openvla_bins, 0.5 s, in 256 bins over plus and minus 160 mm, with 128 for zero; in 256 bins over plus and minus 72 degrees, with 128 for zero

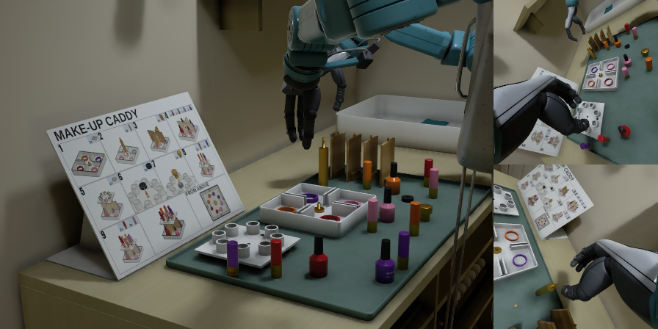R 183 -139 1677, 3 96 29, -100 1 5, 42, tips 15 18 124, 24 75 125, 6 75 125. L 96 -47 1218, 2 96 29, 21 28 -94, 35, tips 15 -22 124, 24 -72 125, 6 -72 125. Base. Camera 562, -2 -96 -28

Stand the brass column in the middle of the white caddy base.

128 141 133 128 128 128 113 128 128 128 128 128 128 128 128 128 128 128 128 128 128 128 93 128 128 128 128 128 128 128 128 128 128 128 128
